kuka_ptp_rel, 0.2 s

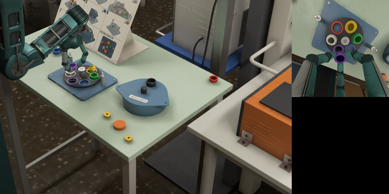R joints -6 -13 126 42 -105 102, 294 95 974, 6 1 -100, 11 -99 -1, 29, tips 0 -23 152, 20 11 152, -20 11 152. Torso joints 843. Base. Camera -394 -1253 1979, 48 63 -61, 80 -60 1

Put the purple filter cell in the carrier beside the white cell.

PTP_REL {A1 -0.81, A2 0.15, A3 -2.78, A4 -0.43, A5 0.53, A6 -0.97}
GRIP(14.2)
SET_thumb({thumb_x 0.0, thumb_y -3.1, thumb_z 0.1})
SET_index({index_x 3.1, index_y 1.1, index_z 1.1})
SET_middle({middle_x -3.0, middle_y 2.0, middle_z 1.0})
